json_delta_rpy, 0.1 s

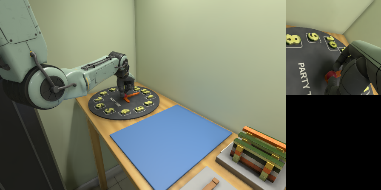R 76 508 891, 0 2 -100, -13 99 2, 8, tips 22 36 128, 24 73 131, 8 52 85, -14 49 75. Base. Camera 415 -185 1270, -28 85 -44, 95 32 0

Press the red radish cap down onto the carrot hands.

{"arm": {"grip": 0.06, "thumb": {"thumb_x": 0.0, "thumb_y": 0.4, "thumb_z": 1.6}, "index": {"index_x": 0.0, "index_y": 1.4, "index_z": 1.3}}}
